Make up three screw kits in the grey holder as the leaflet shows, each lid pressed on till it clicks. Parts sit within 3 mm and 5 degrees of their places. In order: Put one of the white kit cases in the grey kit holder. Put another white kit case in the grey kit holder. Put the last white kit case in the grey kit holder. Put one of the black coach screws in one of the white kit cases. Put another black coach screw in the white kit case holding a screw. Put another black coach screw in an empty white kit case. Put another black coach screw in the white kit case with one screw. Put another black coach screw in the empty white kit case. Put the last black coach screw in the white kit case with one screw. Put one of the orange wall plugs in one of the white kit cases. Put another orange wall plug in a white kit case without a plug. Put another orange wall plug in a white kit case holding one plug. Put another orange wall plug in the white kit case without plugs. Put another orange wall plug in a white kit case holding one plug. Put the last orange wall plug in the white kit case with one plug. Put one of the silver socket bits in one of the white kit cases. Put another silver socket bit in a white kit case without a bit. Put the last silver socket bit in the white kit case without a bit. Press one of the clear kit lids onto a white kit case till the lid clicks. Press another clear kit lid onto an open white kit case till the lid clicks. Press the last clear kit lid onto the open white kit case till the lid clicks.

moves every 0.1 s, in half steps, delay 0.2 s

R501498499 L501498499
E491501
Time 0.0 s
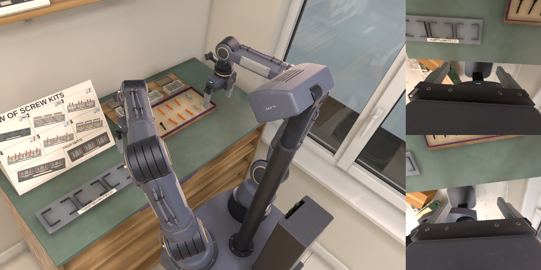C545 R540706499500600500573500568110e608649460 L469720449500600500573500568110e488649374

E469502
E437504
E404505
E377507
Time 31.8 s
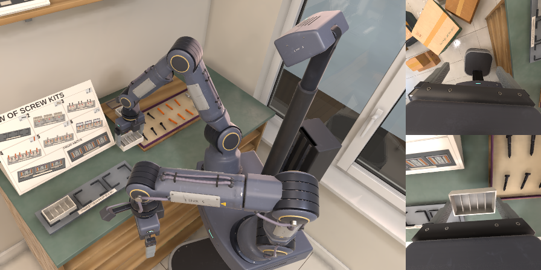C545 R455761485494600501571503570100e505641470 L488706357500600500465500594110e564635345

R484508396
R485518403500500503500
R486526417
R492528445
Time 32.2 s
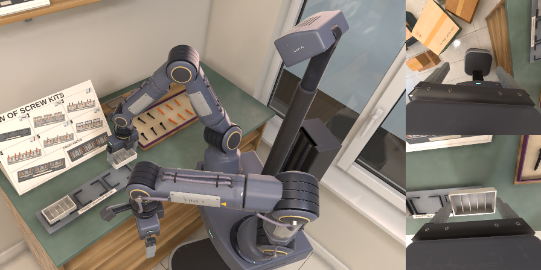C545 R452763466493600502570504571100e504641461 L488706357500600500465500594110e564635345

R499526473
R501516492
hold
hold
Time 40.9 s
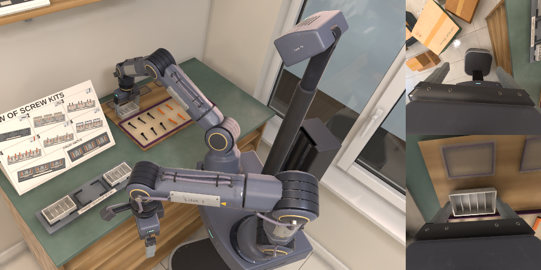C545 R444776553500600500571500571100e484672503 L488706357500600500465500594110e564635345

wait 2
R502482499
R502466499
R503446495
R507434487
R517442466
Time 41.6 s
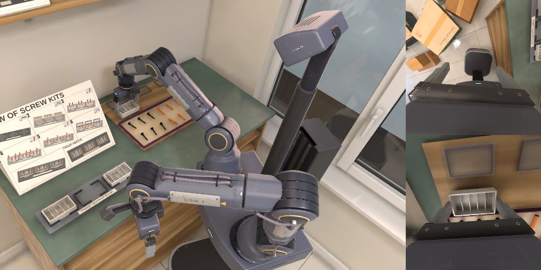C545 R444773553500600500570500571100e485670502 L488706357500600500465500594110e564635345

R524462443
R525480422500500500500
R520492406501500502500e522452450
R510498396
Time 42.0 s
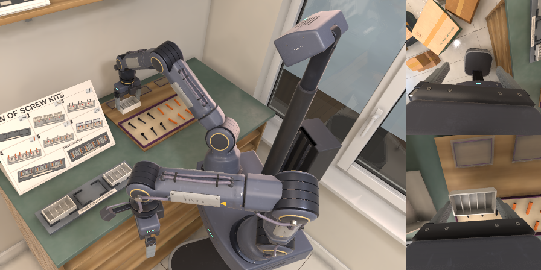C545 R447762546499600500570500571100e491660497 L488706357500600500465500594110e564635345

R498498394500500503500
R491498395
R486498394
R480498394
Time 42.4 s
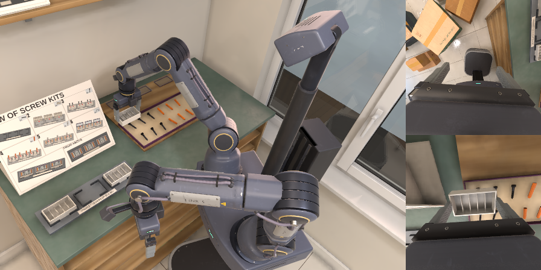C545 R448761522497600501571501571100e496649484 L488706357500600500465500594110e564635345

R477498393500500503500
R477498396
R478498395500500503500
R478498395
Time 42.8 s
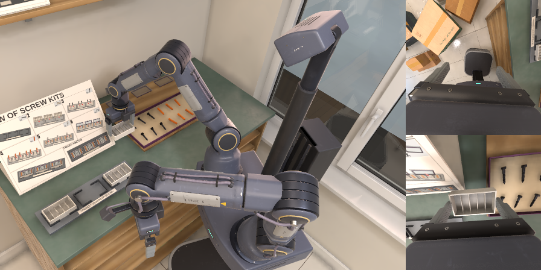C545 R444761502497600501571501571100e496647476 L488706357500600500465500594110e564635345

R478498398500500503500
R477498399
R476498395500498503500
R477498396
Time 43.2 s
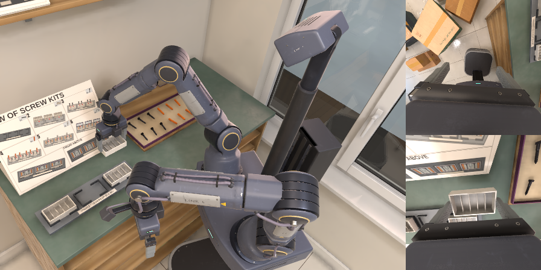C545 R439761479495600501571502571100e496646465 L488706357500600500465500594110e564635345

R476500395500500503500
R477504399501500504500
R478508398
R480516406e488530436
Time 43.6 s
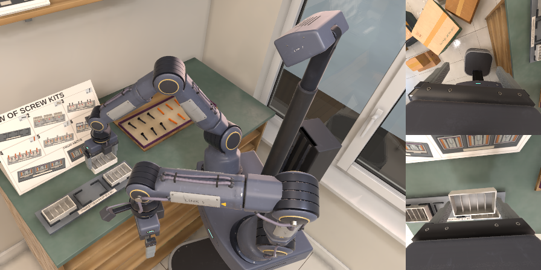C545 R434761457494600502570503571100e494648453 L488706357500600500465500594110e564635345

R481526418
R488530449500500503500
R495528474
R499516493
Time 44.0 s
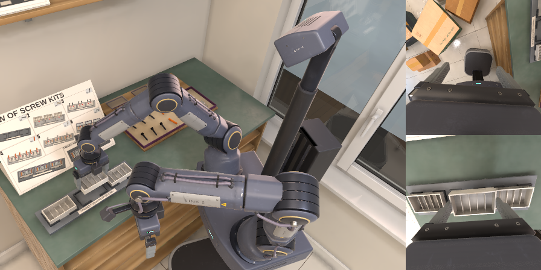C545 R429765436493600502570503571100e492654439 L488706357500600500465500594110e564635345

hold
hold
hold
hold
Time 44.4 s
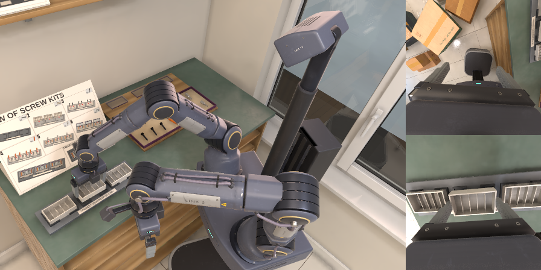C545 R428769433492600502570505571100e490657437 L488706357500600500465500594110e565635345

hold
R502498503
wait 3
R502504499
R500508500499500498500
R500510500
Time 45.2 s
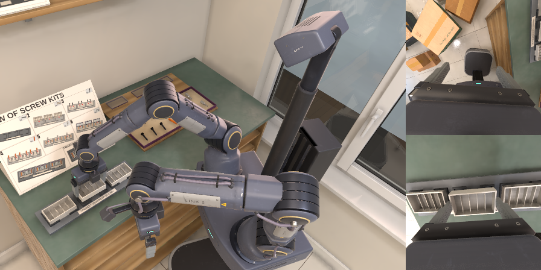C545 R429769433492600502570505571100e490657437 L488706357500600500465500594110e564635345

R501508502
R506506501
R508504501
R508502501500500497500
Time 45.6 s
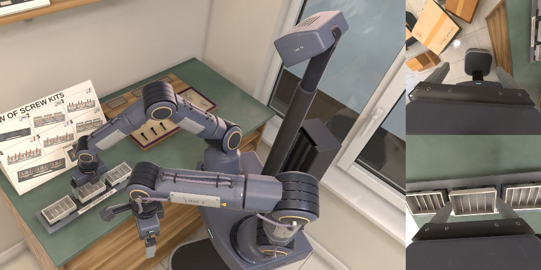C545 R428772433492600501570504571100e489658437 L488706357500600500465500594110e564635345

R506502501499500496500
R503506500497500490500
R503508500497500487500
R500510500498500491500
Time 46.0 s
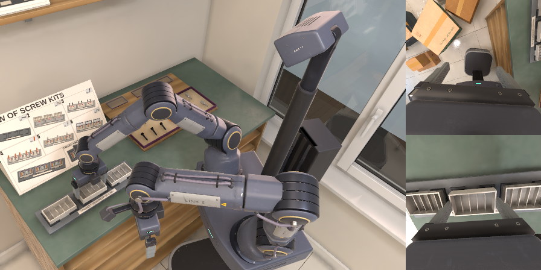C545 R429772433494600501570504571100e489659437 L488706357500600500465500594110e564635345

R500512500499500496500
hold
hold
R501500502
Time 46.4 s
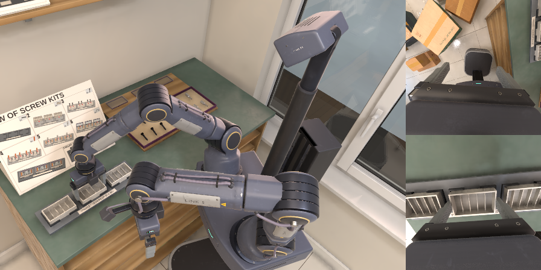C545 R429775433500600500570500571100e485662438 L488706357500600500465500594110e565635345

hold
R501500502500500500510
hold
hold
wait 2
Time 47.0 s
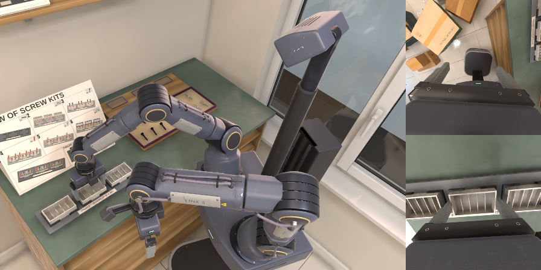C545 R428775433500600500570500571102e485662438 L488706357500600500465500594110e564635345

hold
R503496500
R502484499
R502470503500500500460
R509462518500500500460
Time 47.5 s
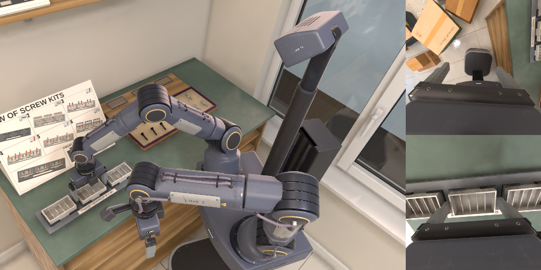C545 R429774433501600500570500571110e485662438 L488706357500600500465500594110e564635345

R517464538500500500460
R528472565500498500500
R536480588
R541488600500498500460
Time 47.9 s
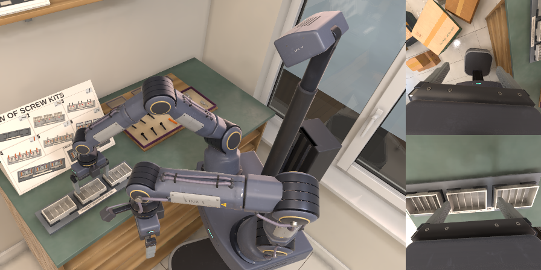C545 R431767439500600500570500571106e488657442 L488706357500600500465500594110e565635345

R543494603500498500460
R542498599500498500460
R543498603500498500460
R543498601500498500500
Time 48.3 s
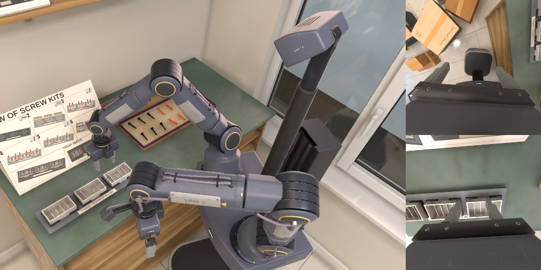C545 R439765460500600499569500573048e492650454 L488706357500600500465500594110e564635345

R543498601503498500500
R543498603503498500500
R542498602500498500500
R542498599
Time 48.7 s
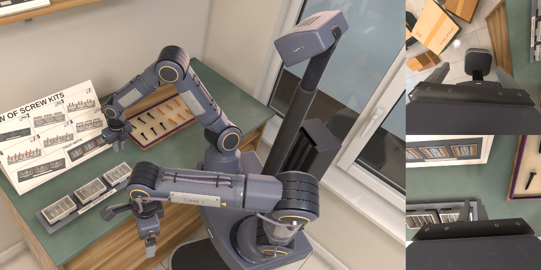C545 R448765483500600500568500574015e496647467 L488706357500600500465500594110e564635345

R543498601500498500500
R542498599
R543498603502498499500
R542498599502498499500
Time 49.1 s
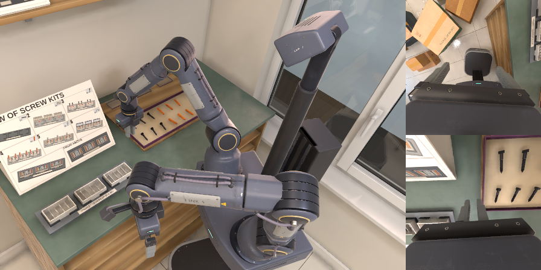C545 R457765505500600499567501575015e499646479 L488706357500600500465500594110e564635345

R541500598500498500500
R542502602501498502500
R542504599
R542510592500498500500
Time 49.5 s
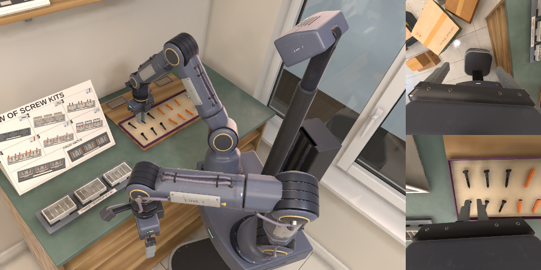C545 R465765527500600499565500576015e502647490 L488706357500600500465500594110e564635345

R537516583
R526522559
R513522530
R506514511
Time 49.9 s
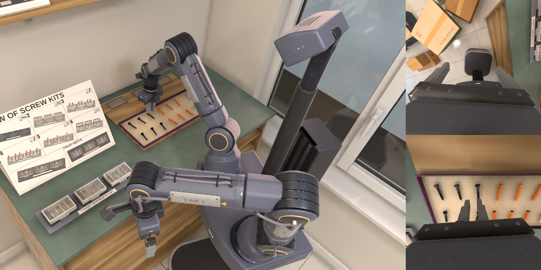C545 R473769547500600499564500576015e501654501 L488706357500600500465500594110e564635345

R504502502
hold
hold
hold
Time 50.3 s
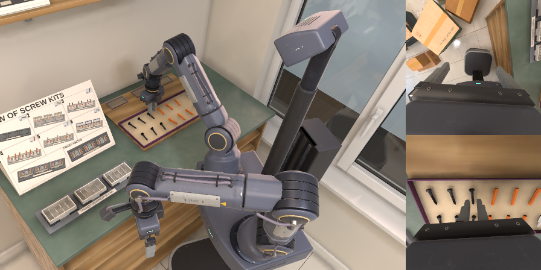C545 R474771549500600500564500576015e500655503 L488706357500600500465500594110e564635345

R502498499500498500500
R502504499
R500514497500498500500
R500522497503496500500
R499528498
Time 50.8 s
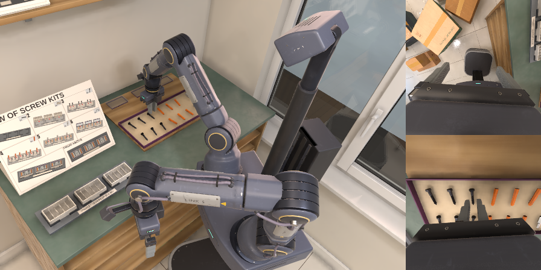C545 R474772549500600500564500577015e500655503 L488706357500600500465500594110e564635345

R502528499
R502524499
R502514499
R502506499
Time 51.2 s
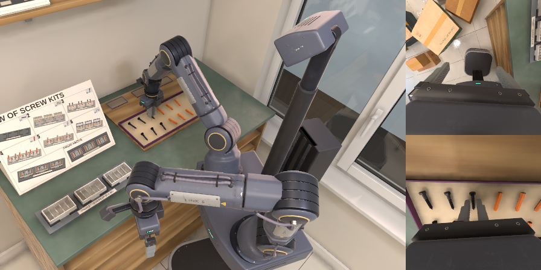C545 R473778549500600501562499578015e497659504 L488706357500600500465500594110e564635345

hold
hold
R503498500500500500497
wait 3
R503498498500500500497
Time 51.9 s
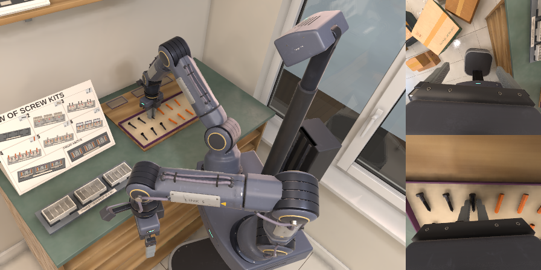C545 R473780549500600501562499578015e496660505 L488706357500600500465500594110e564635345

hold
R502496499500500500497
hold
hold
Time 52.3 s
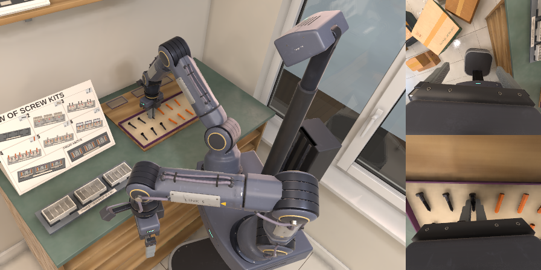C545 R473780549500600501562499578007e496660505 L488706357500600500465500594110e564635345

hold
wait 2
R502484499
R503468498
R501452489
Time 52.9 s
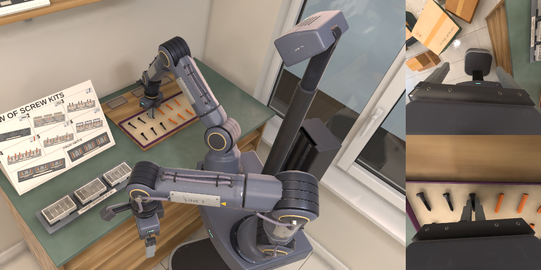C545 R473779549501600501562499578007e497659505 L488706357500600500465500594110e564635345

R497442477
R490446449500502500500
R486458424
R483472407500502500500e513466449
